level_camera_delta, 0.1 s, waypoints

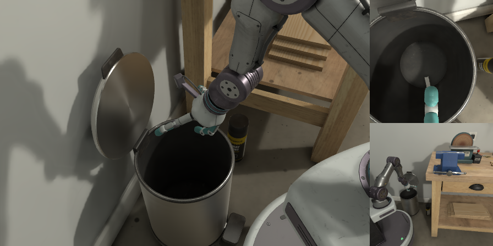R -4 649 520, -36 89 27, 87 22 44, 119, tips 0 -93 106, 80 46 108, -11 6 123. Camera 1086, -3 78 63, 100 4 0

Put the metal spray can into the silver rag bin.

R502501504500500500501t500504503i492496505m492505502
